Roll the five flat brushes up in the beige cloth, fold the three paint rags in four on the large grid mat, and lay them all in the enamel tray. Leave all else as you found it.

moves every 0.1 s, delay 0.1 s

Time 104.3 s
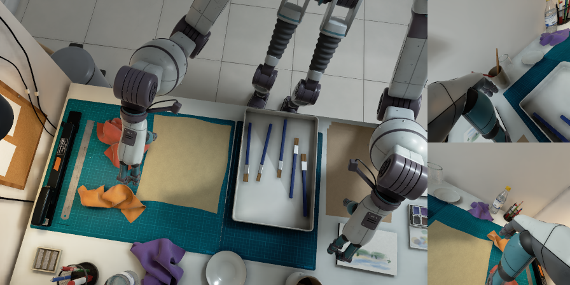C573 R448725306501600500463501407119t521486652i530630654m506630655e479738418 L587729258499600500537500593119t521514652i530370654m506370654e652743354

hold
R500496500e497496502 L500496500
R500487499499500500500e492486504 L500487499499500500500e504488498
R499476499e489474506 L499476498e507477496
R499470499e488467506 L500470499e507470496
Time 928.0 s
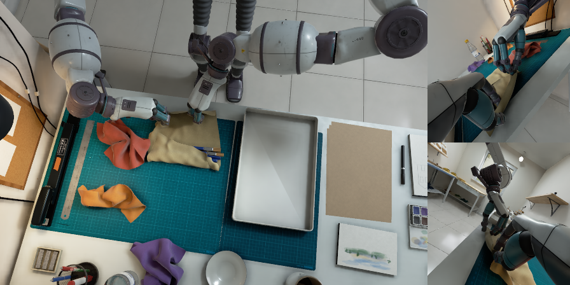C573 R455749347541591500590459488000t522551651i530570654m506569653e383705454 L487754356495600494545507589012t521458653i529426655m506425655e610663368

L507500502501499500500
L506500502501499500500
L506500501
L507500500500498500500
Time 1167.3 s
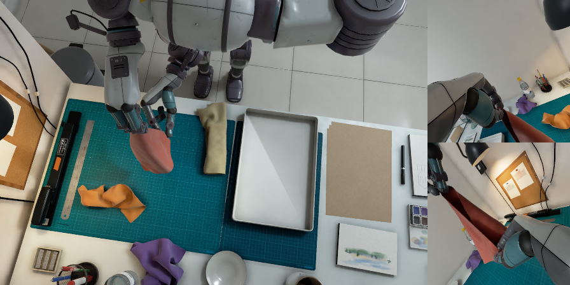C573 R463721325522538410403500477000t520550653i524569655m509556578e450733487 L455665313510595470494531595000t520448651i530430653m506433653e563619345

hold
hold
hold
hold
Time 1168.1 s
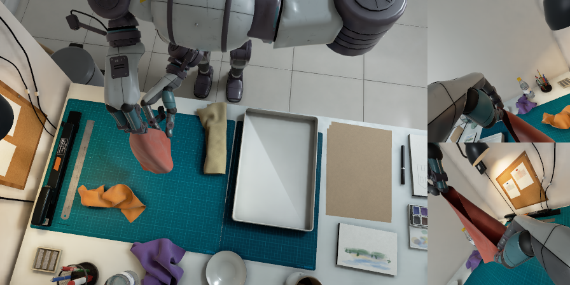C573 R463721325522538410403500477000t520550653i524569655m509556578e450733487 L455665313510595470494531595000t520448651i530430653m506433653e563619345

hold
hold
hold
hold
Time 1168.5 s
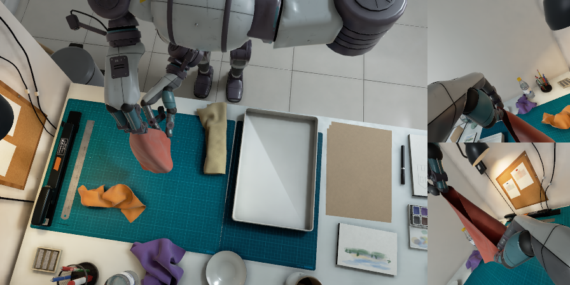C573 R463721325522538410403500477000t520550653i524569655m509556578e450733487 L455665313510595470494531595000t520448651i530430653m506433653e563619345

hold
hold
hold
hold
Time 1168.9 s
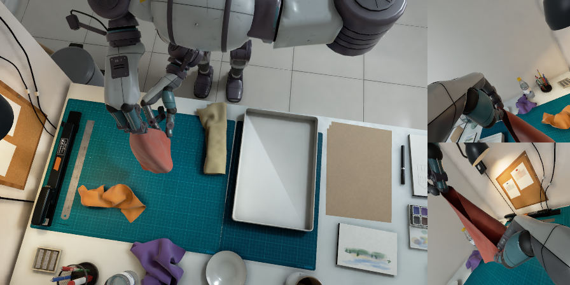C573 R463721325522538410403500477000t520550653i524569655m509556578e450733487 L455665313510595470494531595000t520448651i530430653m506433653e563619345

hold
hold
hold
hold
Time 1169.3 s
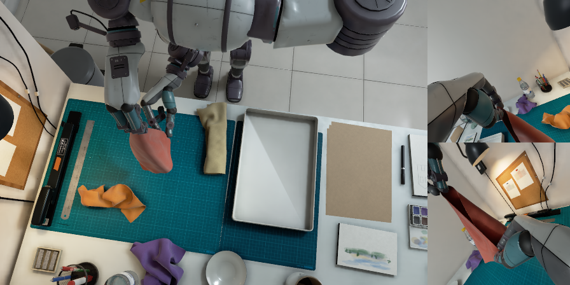C573 R463721325522538410403500477000t520550653i524569655m509556578e450733487 L455665313510595470494531595000t520448651i530430653m506433653e563619345

hold
hold
hold
R493496501502495502500e470498497 L504503500500500501500
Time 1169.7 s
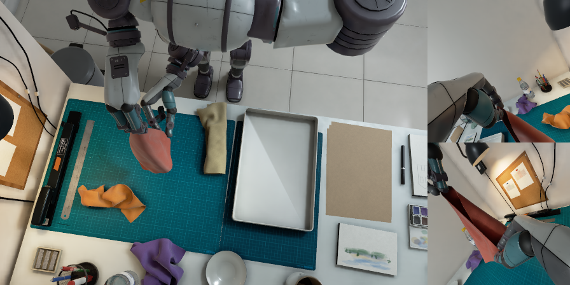C573 R463721325522538410403500477000t520550653i524569655m509556578e450733487 L455665313510595470494531595000t520448651i530430653m506433653e563619345

R487492502505491504500e449495494 L509505500500500502500
R482490502506489505500e442492493 L511506500500500502500
R484490501506489505500 L510506500500500503500
R485490502507488506500 L511507500500500503500
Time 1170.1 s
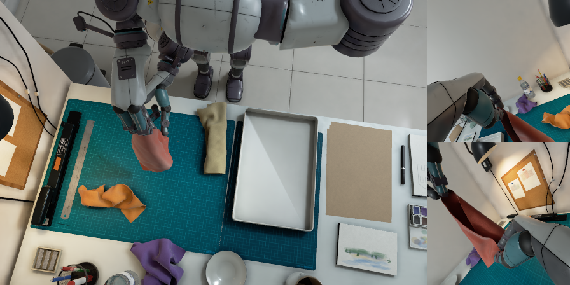C573 R459719326528543414405497467000t520550653i524569655m509556578e435731485 L457667313508595469493531595000t520448651i530430653m506433653e567620346

R485490502507488506500 L513506500500500503500
R484489501507489505500 L512505501500500503500
R484490501506489505500 L511506500500500503500
R484490501506488505500e445476489 L510507500500500503500
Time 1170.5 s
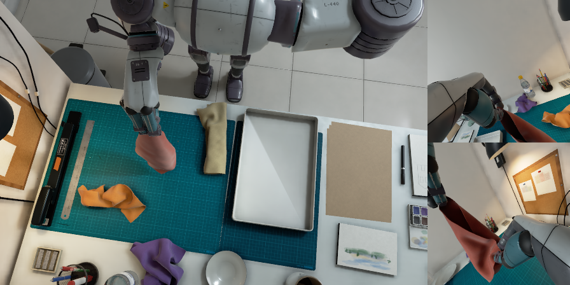C573 R453715327537553424412494452000t520550653i524569655m509556578e414726482 L462669313504595469492531595000t520448651i530430653m506433653e573623346

R484490501507488505500e445472488 L511506500500500503500
R484490501507489505500e448470487 L512506500
R484489501507489505500e452469488 L511505500500500503500
R484490502507489505500e454468489 L512508500500500503500
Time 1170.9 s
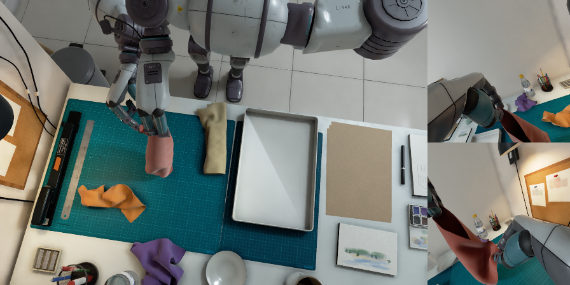C573 R448712327544561434420493440000t519550653i524569655m509556578e393715477 L466672313501595469491531595000t520448651i530430653m506433653e579625347

R485489501506488505500 L511506500499500503500
R485490500506488505500 L511505500499500503500e515502503
R486491500506489504500 L510505500500500503500
R491494500505493502500 L507504499
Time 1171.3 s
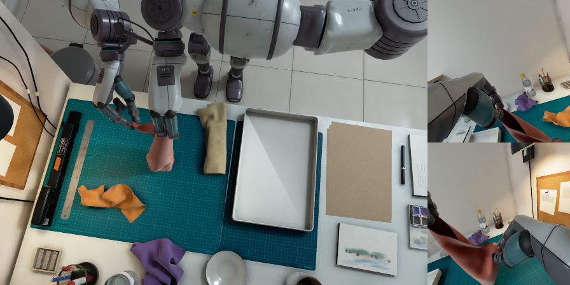C573 R442708329548570448432493427000t519550653i524569655m509556578e376702473 L470674313497595468490531594000t520448651i530430653m506433653e586628349

hold
R500500501
hold
L500499501
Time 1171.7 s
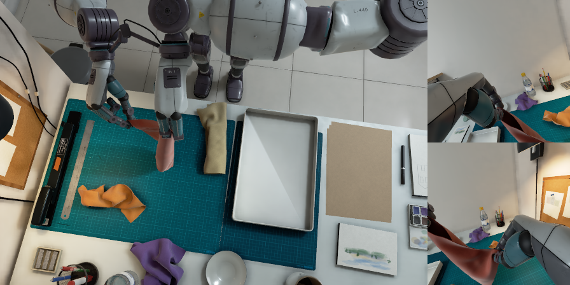C573 R439707329550574456438495422000t519550653i524569655m509556578e370696471 L472676312495595469489531595000t520448651i530430653m506433653e588628349

hold
R500500499
hold
hold
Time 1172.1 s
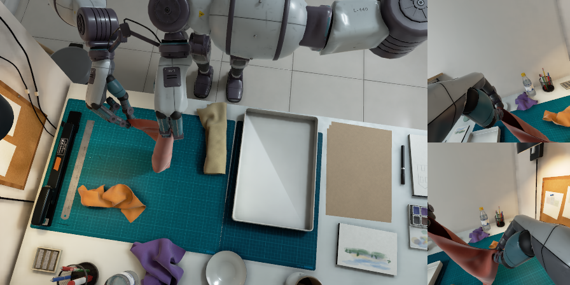C573 R439707329550574456438495422000t519550653i524569655m509556578e370696471 L472675313495595469489531595000t520448651i530430653m506433653e588628349

hold
hold
hold
hold
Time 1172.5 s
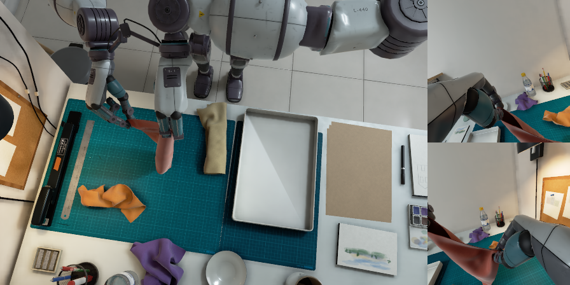C573 R439707329550574456438495422000t519550653i524569655m509556578e370696470 L472675313495595469489531595000t520448651i530430653m506433653e588628349

hold
hold
hold
hold
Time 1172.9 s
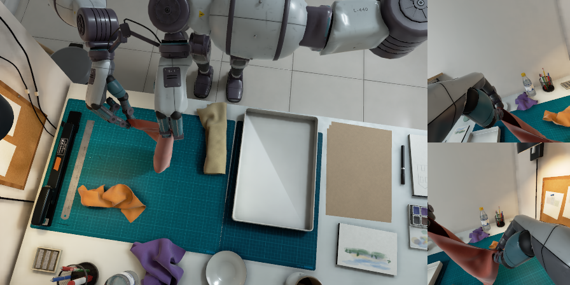C573 R439707329550574456438495422000t519550653i524569655m509556578e370696471 L472675313495595469489531595000t520448651i530430653m506433653e588628349

hold
hold
hold
hold
hold
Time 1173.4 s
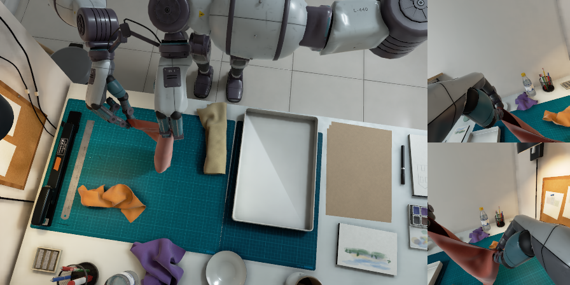C573 R439707329550574456438495422000t519550653i524569655m509556578e370696471 L472675313495595469489531595000t520448651i530430653m506433653e588628349

hold
hold
hold
hold
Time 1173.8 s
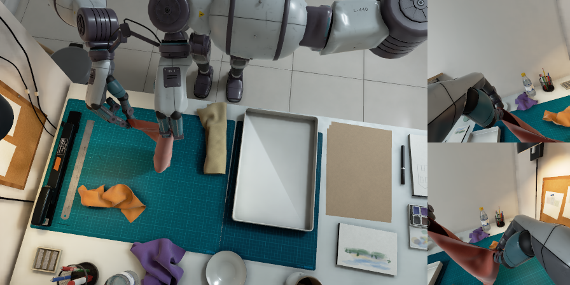C573 R439707329550574456438495422000t519550653i524569655m509556578e370696471 L472675313495595469489531595000t520448651i530430653m506433653e588628349

hold
hold
hold
hold
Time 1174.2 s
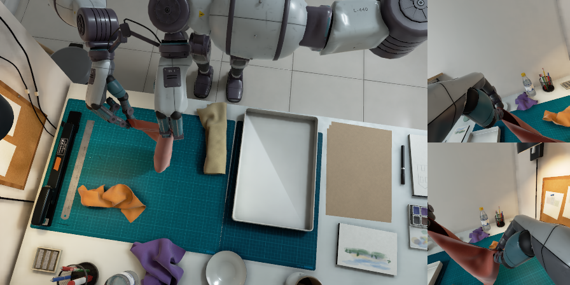C573 R439707329550574456438495422000t519550653i524569655m509556578e370696471 L472675313495595469489531595000t520448651i530430653m506433653e588628349

hold
hold
hold
hold
hold
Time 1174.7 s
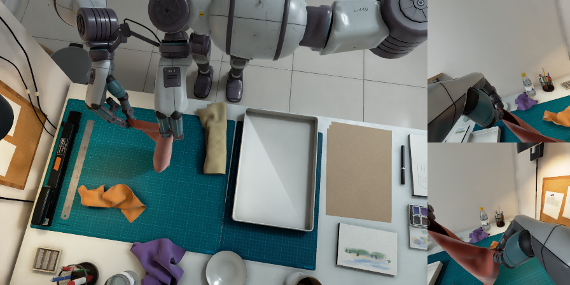C573 R439707329550574456438495422000t519550653i524569655m509556578e370696471 L472675313495595469489531595000t520448651i530430653m506433653e588628349

hold
hold
hold
hold
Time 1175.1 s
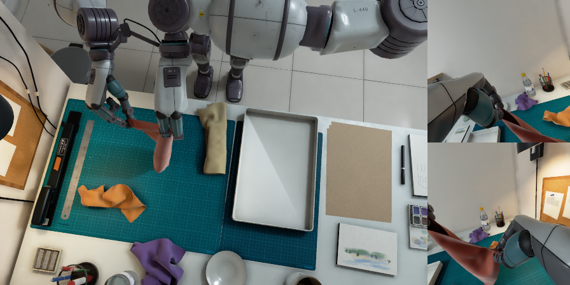C573 R439707329550574456438495422000t519550653i524569655m509556578e370696471 L472675313495595469489531595000t520448651i530430653m506433653e588628349

hold
hold
hold
hold
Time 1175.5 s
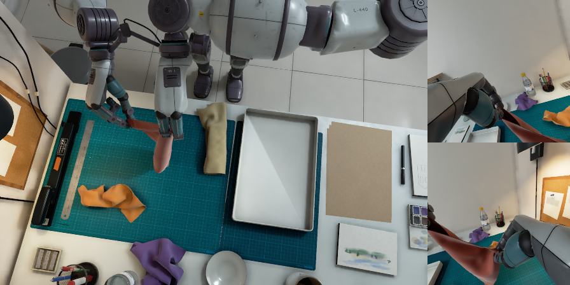C573 R439707329550574456438495422000t519550653i524569655m509556578e370696471 L472675313495595469489531595000t520448651i530430653m506433653e588628349

hold
hold
hold
hold
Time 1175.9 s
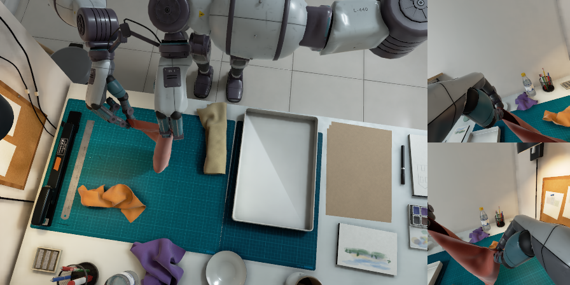C573 R439707329550574456438495422000t519550653i524569655m509556578e370696471 L472675313495595469489531595000t520448651i530430653m506433653e588628349

hold
hold
hold
hold
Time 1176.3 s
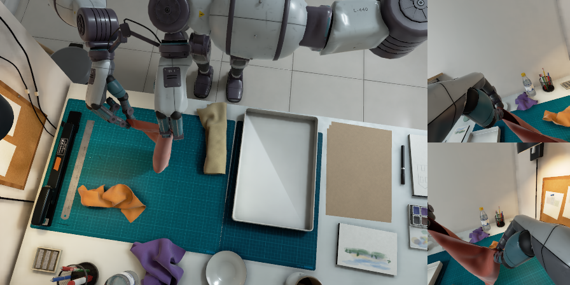C573 R439707329550574456438495422000t519550653i524569655m509556578e370696471 L472675313495595469489531595000t520448651i530430653m506433653e588628349

hold
hold
hold
hold
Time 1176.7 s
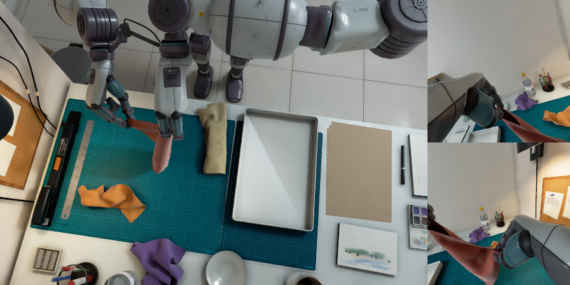C573 R439707329550574456438495422000t519550653i524569655m509556578e370696471 L472675313495595469489531595000t520448651i530430653m506433653e588628349

Re512512504
Re523522506
Re529527507
Re530527506
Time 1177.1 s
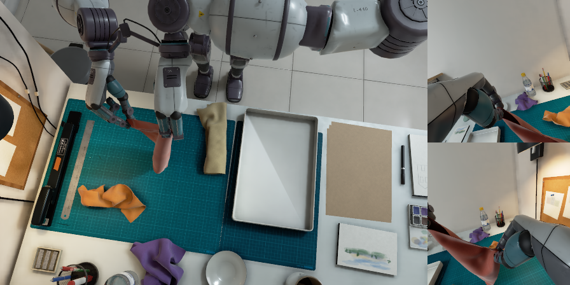C573 R439707329551574456438495422000t519550653i524569655m509556578e374700472 L472675313495595469489531595000t520448651i530430653m506433653e588628349

Re532526505
Re533525504
Re534524503
Re536524503
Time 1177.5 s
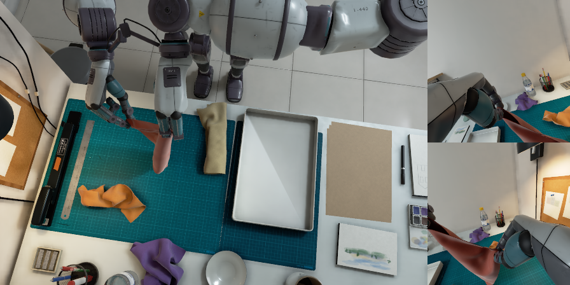C573 R439707329551574456438496422000t519550653i524569655m509556578e387711474 L472675313495595469489531595000t520448651i530430653m506433653e588628349

R501499500499501501500e538523501
Re539521500
R501501500e536518500
R500500499500500500500e523511499
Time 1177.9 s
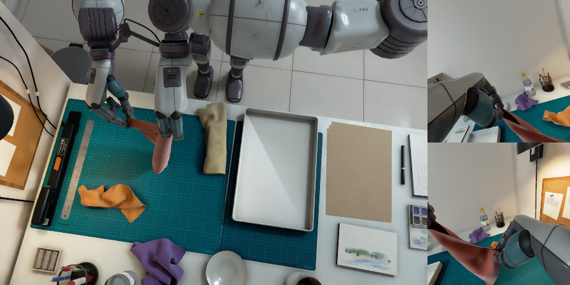C573 R439706329550574455438495422000t519550653i524569655m509556578e402720475 L472675313495595469489531595000t520448651i530430653m506433653e588628349

Re509504499
R499500500
hold
hold
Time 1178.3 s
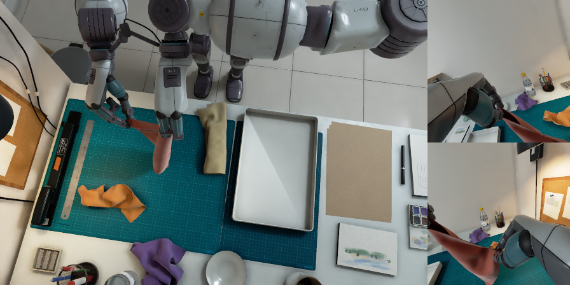C573 R439707329550574455438495422000t519550653i524569655m509556578e408723474 L472675313495595469489531595000t520448651i530430653m506433653e588628349

hold
hold
hold
hold
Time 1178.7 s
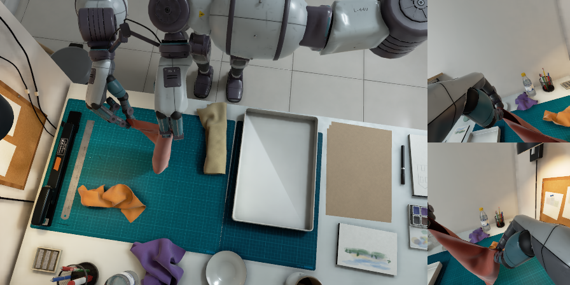C573 R439707329550574455438495422000t519550653i524569655m509556578e408723475 L472675313495595469489531595000t520448651i530430653m506433653e588628349

R500499499500499501500 L501501500
R500495497501497505500 L505507500500500503500
R500490494502494510500 L510514499500500506500
R500487492502492512500 L513518499500501508500
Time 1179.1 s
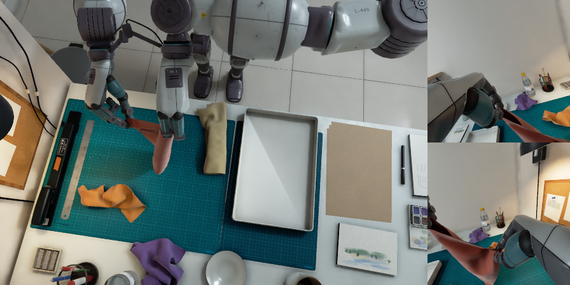C573 R439705328548577457440492420000t519550653i524569655m509556578e406722473 L473677313493595469488530595000t520448651i530430653m506433653e589629350

R501486491502491512500 L514517498500501508500
R500487492503492512500 L513517499500500508500e524513510
R500486493502492513500 L512517500499500508500e523512510
R500487493502492512500 L512518500499500508500e524513512
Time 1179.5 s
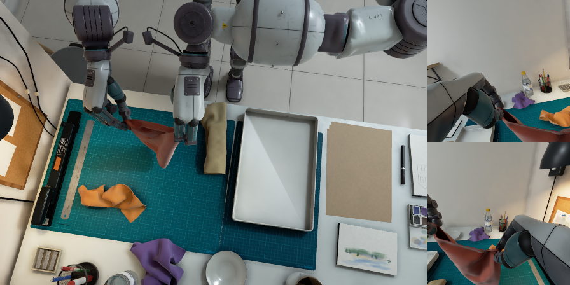C573 R439700325538586465452486413000t519550653i524569655m509556578e397716463 L478684312482593469485529595000t520448651i530430653m506433653e599635354

R500487492503491512500 L513518500500501508500e524514513
R500486491502491512500 L513517499500501508500e524513513
R500488492502492513500 L514519499500500508500e523514514
R501488493502492512500 L513518499500500508500e523514515
